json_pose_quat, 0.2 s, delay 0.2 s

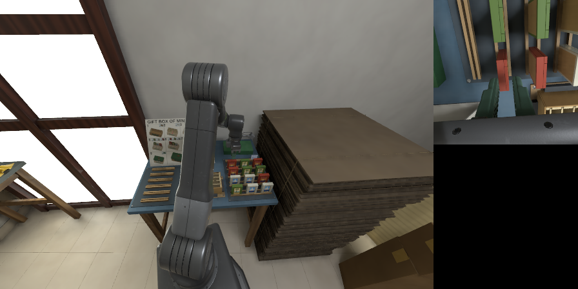R 454 -331 943, 0 0 -100, -96 27 0, 18. Base. Camera -88 -31 1530, 73 -26 -63, -34 -94 0
{"arm": {"position": [0.454, -0.331, 0.943], "rotation": [0.001, -0.603, 0.797, 0.001], "gripper": 0.018}, "base": [0.000, 0.000, 0.000]}

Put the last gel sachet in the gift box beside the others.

{"arm": {"position": [0.466, -0.429, 0.943], "rotation": [0.001, -0.603, 0.798, 0.001]}}
